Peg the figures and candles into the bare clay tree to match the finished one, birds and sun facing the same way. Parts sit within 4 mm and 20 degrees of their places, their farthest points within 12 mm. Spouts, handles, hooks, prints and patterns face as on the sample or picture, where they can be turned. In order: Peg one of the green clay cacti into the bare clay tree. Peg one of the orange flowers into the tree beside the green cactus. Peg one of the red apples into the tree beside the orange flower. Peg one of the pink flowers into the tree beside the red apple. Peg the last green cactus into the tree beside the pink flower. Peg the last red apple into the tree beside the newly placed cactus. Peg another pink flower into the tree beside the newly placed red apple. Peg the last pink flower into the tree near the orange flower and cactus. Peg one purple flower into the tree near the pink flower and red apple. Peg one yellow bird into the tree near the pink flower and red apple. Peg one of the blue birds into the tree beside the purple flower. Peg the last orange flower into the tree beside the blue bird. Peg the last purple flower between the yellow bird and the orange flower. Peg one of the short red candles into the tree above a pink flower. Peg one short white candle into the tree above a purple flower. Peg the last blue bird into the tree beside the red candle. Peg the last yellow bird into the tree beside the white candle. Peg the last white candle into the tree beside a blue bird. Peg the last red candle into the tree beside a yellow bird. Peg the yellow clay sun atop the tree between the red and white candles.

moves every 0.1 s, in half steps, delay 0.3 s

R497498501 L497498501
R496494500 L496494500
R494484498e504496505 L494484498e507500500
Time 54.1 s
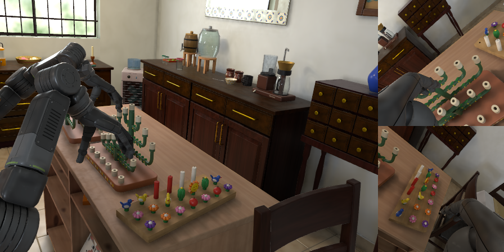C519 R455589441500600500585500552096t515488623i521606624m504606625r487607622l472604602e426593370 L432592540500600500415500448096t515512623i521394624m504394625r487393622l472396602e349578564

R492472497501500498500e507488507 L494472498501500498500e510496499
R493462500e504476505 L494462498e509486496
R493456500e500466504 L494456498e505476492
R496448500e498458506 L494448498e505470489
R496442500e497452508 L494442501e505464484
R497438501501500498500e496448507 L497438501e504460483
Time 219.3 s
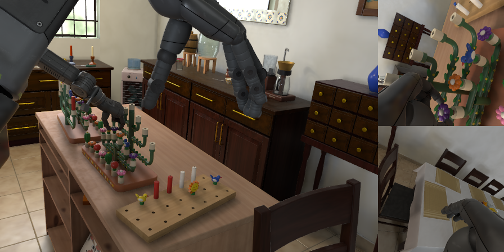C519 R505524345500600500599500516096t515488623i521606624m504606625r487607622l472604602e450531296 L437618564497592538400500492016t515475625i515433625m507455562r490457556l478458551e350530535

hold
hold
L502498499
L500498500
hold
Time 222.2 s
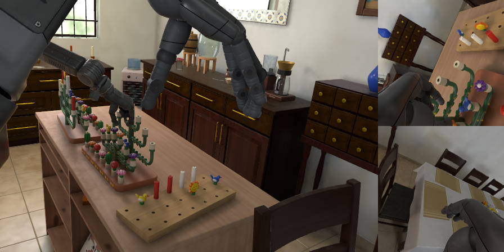C519 R505524345500600500599500516096t515488623i521606624m504606625r487607622l472604602e450531296 L451603538495596528401500484012t515472624i516434625m506457574r490460566l478461559e356534538

L588532427481486495500e611644485
L590536431482486495500e608612473
L591540434484488494500e600592464
L588548442486490493500
L582552447489492494500
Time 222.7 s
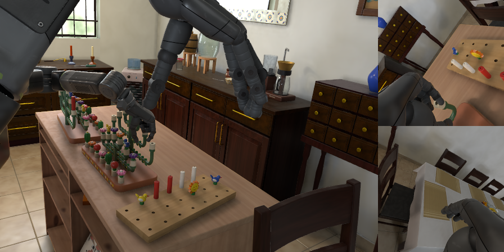C519 R505524345500600500599500516096t515488623i521606624m504606625r487607622l472604602e450531296 L472610519496599512404500471015t515474625i515432625m506457574r490460566l478461559e380571542

L563554460
L545552468497498499500
L527544482499500498500
L511532491
L501518497
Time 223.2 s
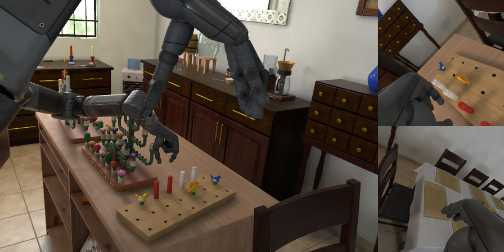C519 R505524345500600500599500516096t515488623i521606624m504606625r487607622l472604602e450531296 L493622505499600500407500464015t515474625i515432625m506457574r490460566l478461559e401590532

L497506499
hold
hold
L498510501
L498524501
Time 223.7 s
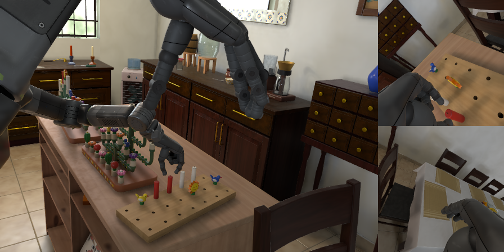C519 R505524345500600500599500516096t515488623i521606624m504606625r487607622l472604602e450531296 L497630503500600500407500464015t515474625i515432625m506457574r490460566l478461559e404594529

L498534501
L498532501
L497524499
L497518499t500496500i500502501
Lt500493500i500504501
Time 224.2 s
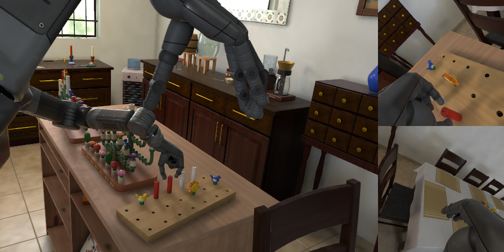C519 R505524345500600500599500516096t515488623i521606624m504606625r487607622l472604602e450531296 L497635503500600500407500464015t515474625i515432625m506457574r490460566l478461559e403596529

L498504501i501505500
Lt500494500i501507500
Lt500495500i501507500
Lt500495500
L497496499t500496498i500505498
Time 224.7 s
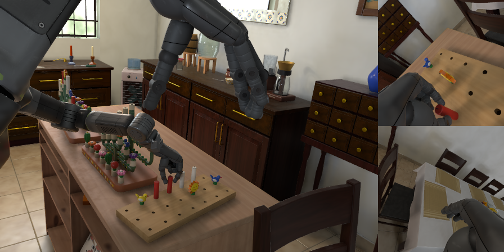C519 R505524345500600500599500516096t515488623i521606624m504606625r487607622l472604602e450531296 L497638503500600500407500464007t515468625i515436626m506457574r490460566l478461559e402597528

L497484499t501492497i501508497m500500498r500500498l501500498
L498470501t501488495i502512495m500500497r500500497
L499454503i502511496l501499497
L495444504t501487496i502512496m500500497r500500497
L488430514m500500497r500500497l501500498
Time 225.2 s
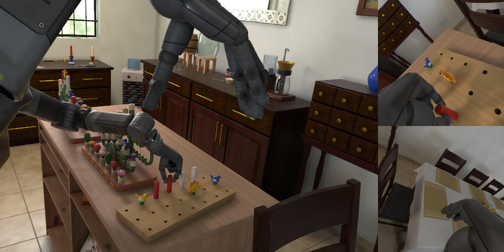C519 R505524345500600500599500516096t515488623i521606624m504606625r487607622l472604602e450531296 L497637503500600500407500464004t515467624i515439626m506457573r490460565l479461559e402597528

L479422527t501488497m500500497l500500498
L469410544500496500500m500500497r500500497l500500498
L460408554500494500500
L456410560498492501500m500500497r500499497l500499498e461440536
L453414564498490501500
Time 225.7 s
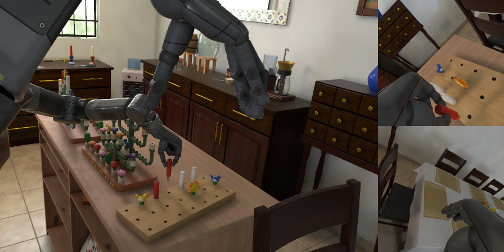C519 R505524345500600500599500516096t515488623i521606624m504606625r487607622l472604602e450531296 L495622506500600500407500464003t515466624i516439625m506456568r490460561l479460555e402591531

L451416569498488501500m500500497r500499498l500499498
L449420570500488500500
L448424572500486500500m500499498r499499499l500499498
L446426578500486500500
L443430581498484501500
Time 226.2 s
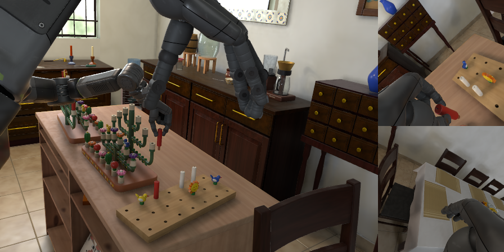C519 R505524345500600500599500516096t515488623i521606624m504606625r487607622l472604602e450531296 L484600522500600499410500456003t515466624i516439625m507456565r490459557l479459552e393578539

L443434581500484500500r500499499
L443436579500484500500
L443438579500484500500
L441442584500482500500
L440448587500482500500
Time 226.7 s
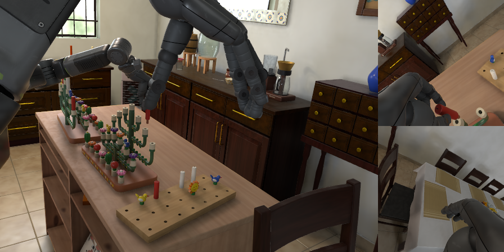C519 R505524345500600500599500516096t515488623i521606624m504606625r487607622l472604602e451531296 L471583541501600499416500445004t515466624i516439625m507455563r490458556l478458551e378564544

L439460590500484500500
L437474592500484500500
L436490593503486501500
L435506591503486501500
L436520593503486501500
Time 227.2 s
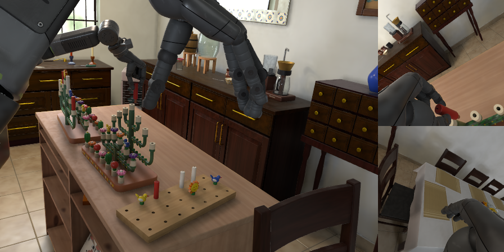C519 R505524345500600500599500516096t515488623i521606624m504606625r487607622l472604602e450531296 L456572563501600499425500434004t515466624i516439625m507455563r490457556l478458551e363547542

L439534590500488500500
L443546585500490500500
L445556580501492502500
L450566572503494501500
L457568562
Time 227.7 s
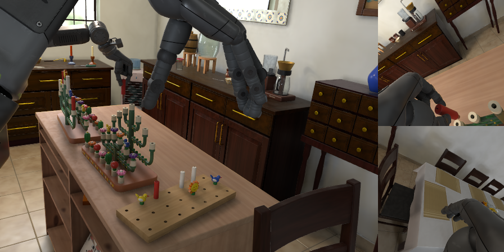C519 R505524345500600500599500516096t515488623i521606624m504606625r487607622l472604602e450531296 L440576586501600499433500426004t515466624i516439625m507455563r490457556l478458551e352538538

L468568547
L478560534
L489546516
L494534507
L500518500
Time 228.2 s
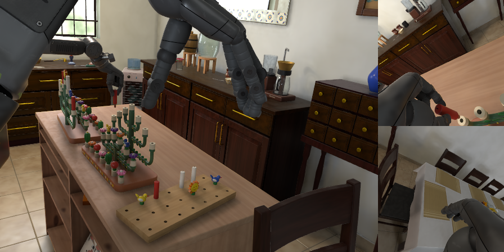C519 R505524345500600500599500516096t515488623i521606624m504606625r487607622l472604602e450531296 L429593602501600500435500424004t515466624i516439625m507455563r490457556l478458551e350539537

hold
hold
hold
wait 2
L502496495
L504496494
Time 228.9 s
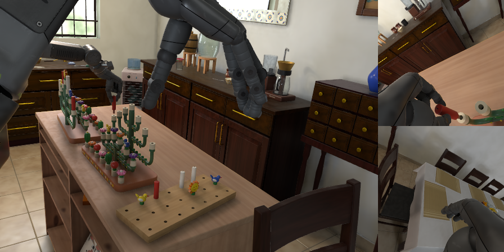C519 R505524345500600500599500516096t515488623i521606624m504606625r487607622l472604602e450531296 L428599604501600500435500424004t515466624i516439625m507455563r490457556l478458551e351540538

hold
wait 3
L501502497
L500506500
L500510500
L500510500
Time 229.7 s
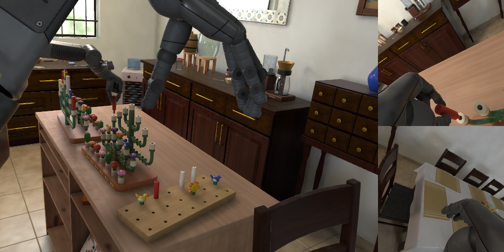C519 R505524345500600500599500516096t515488623i521606624m504606625r487607622l472604602e450531296 L429599603500600500435500424004t515466624i516439625m507455563r490457556l478458551e351540538

L501510497
L501510497
L501510497
L501512497
L501498497
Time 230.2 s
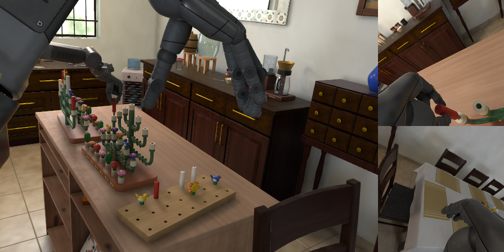C519 R505524345500600500599500516096t515488623i521606624m504606625r487607622l472604602e450531296 L429601604501600500435500424004t515466624i516439625m507455563r490457556l478458551e351540538

hold
hold
hold
hold
hold
